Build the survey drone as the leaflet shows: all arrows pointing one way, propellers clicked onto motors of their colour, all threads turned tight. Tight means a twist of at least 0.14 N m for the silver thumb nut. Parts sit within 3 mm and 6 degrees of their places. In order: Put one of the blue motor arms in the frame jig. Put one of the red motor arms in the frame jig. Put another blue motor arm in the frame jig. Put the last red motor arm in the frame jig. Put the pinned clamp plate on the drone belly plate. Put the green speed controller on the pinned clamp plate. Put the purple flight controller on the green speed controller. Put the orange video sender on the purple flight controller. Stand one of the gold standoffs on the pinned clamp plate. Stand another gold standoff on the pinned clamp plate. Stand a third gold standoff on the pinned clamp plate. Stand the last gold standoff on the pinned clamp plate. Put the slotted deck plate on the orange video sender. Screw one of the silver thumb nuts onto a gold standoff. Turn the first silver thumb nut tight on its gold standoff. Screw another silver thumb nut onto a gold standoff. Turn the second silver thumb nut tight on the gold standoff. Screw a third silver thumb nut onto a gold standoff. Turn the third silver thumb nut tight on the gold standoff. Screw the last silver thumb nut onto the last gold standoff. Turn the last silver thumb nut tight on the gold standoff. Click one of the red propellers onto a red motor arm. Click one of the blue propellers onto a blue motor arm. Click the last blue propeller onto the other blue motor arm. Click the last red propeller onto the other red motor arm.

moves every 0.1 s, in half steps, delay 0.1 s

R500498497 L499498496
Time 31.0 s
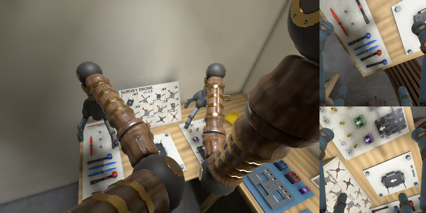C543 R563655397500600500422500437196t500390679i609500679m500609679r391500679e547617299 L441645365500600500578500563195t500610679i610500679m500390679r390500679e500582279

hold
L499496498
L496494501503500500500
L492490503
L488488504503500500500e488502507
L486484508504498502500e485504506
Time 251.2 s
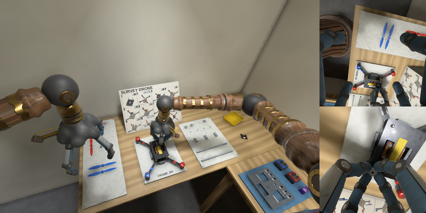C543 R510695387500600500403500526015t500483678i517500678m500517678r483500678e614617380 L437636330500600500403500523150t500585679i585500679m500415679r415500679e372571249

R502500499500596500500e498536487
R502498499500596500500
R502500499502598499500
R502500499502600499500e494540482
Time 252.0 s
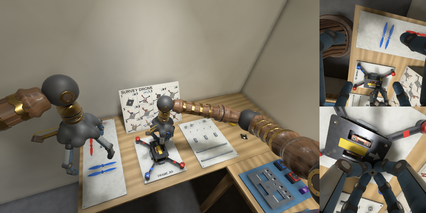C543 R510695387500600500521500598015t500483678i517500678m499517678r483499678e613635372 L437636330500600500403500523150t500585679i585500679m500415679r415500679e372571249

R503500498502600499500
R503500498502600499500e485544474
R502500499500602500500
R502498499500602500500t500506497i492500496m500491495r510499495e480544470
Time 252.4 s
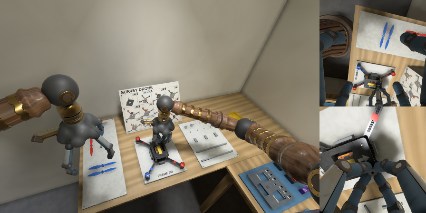C543 R510695387500600499584500555015t500483678i517500678m499517678r483499678e610646365 L437636330500600500403500523150t500585679i585500679m500415679r415500679e372571249

R502498499502568499500t500503499i497500498m500496498r504500498
R502496499502526499500t500499500i501500500m500501500r499500500
Rt500499500
Rt500498500i502500500m500502500r498499500
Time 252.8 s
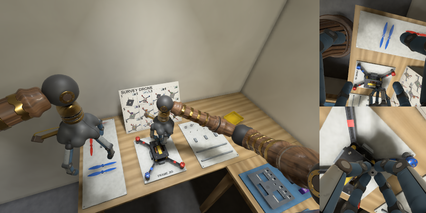C543 R510695387500600500597500526018t500481679i519499679m500519679r481499679e608649363 L437636330500600500403500523150t500585679i585500679m500415679r415500679e372571249

Rt500498500i502500500m500502500
Rt500495500i505500500m500505500r496500500
R503498498m500505500r495500500
R503498498501476502500i504500500r496501500
R502496499501432502500e511466524
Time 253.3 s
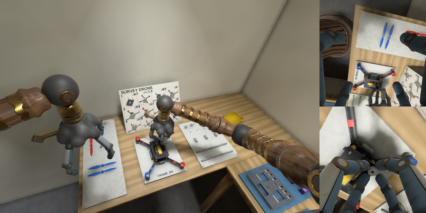C543 R510694387500600500594500533028t500476679i523499679m500523679r476499679e609649363 L437636330500600500403500523150t500585679i585500679m500415679r415500679e372571249

R503496500500404500500t500499500
R503496500500398500500e512448533
R503498498498400501500
R504498499498400501500e509452528
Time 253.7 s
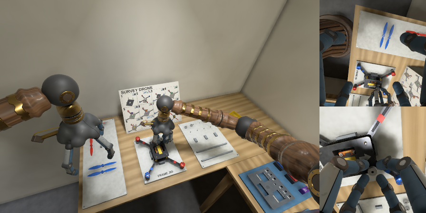C543 R510694387500600500546500589029t500475679i524499679m500524679r476500679e612638370 L437636330500600500403500523150t500585679i585500679m500415679r415500679e372571249

R503498500500400500500
R503498500500400500500e504454525
R503498498498400501500
R502498499498402501500e501456522
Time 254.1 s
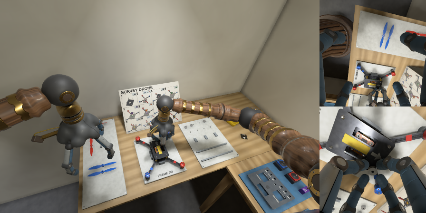C543 R511694387500600500471500596029t500475679i524499679m500524679r476500679e614628375 L437636330500600500403500523150t500585679i585500679m500415679r415500679e372571249

R502498499500404500500
R502498499500404500500
R503498498500404500500e498460517
R503498498500404500500
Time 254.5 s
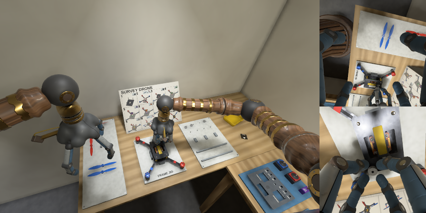C543 R510694387500600500414500550029t500475679i524499679m500524679r476500679e614619379 L437636330500600500403500523150t500585679i585500679m500415679r415500679e372571249

R502498499500404500500
R502498499498404501500e494466512
R504498499500404500500
R503498500500404500500
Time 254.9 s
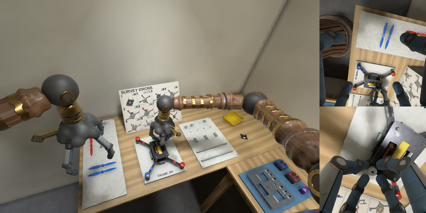C543 R510694387500600500402500479029t500475679i524499679m500524679r476500679e614611382 L437636330500600500403500523150t500585679i585500679m500415679r415500679e372571249

R502498499500404500500e493470510
R502498499500404500500
R503498498500404500500e492470509
R503498498500404500500
